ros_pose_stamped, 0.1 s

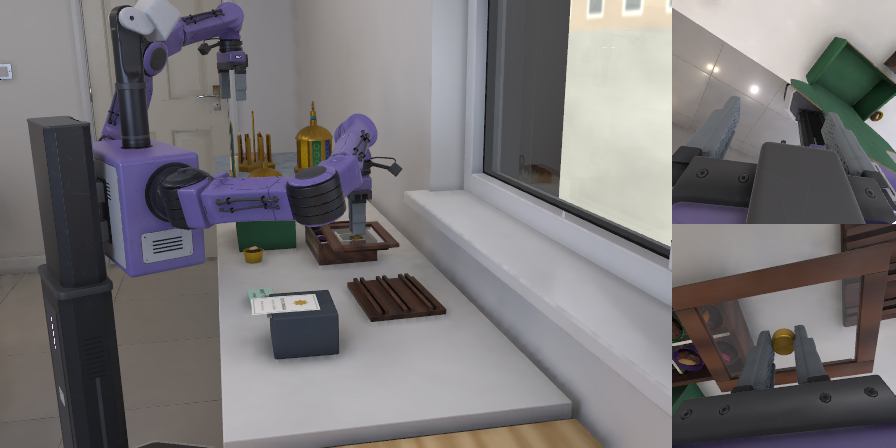R 448 -276 105, 0 -1 -100, -39 -92 1, 25. L 441 333 370, 0 0 -100, 0 -100 0, 94. Base. Camera -405 -1520 509, 52 81 -25, 84 -54 -2
right_pose: {position: {x: 0.4483, y: -0.2758, z: 0.1053}, orientation: {x: 0.981, y: -0.196, z: 0.000, w: 0.003}}
right_gripper: {position: 0.0249}
left_pose: {position: {x: 0.4409, y: 0.3326, z: 0.3697}, orientation: {x: -1.000, y: 0.000, z: 0.000, w: 0.001}}
left_gripper: {position: 0.0940}
base: {forward: 0.0000, left: 0.0000, turn_left: 0.000}

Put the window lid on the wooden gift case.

right_pose: {position: {x: 0.4734, y: -0.2030, z: 0.1036}, orientation: {x: 0.981, y: -0.192, z: 0.001, w: 0.000}}
right_gripper: {position: 0.0000}
left_pose: {position: {x: 0.4408, y: 0.3328, z: 0.3696}, orientation: {x: -1.000, y: 0.000, z: 0.000, w: 0.000}}
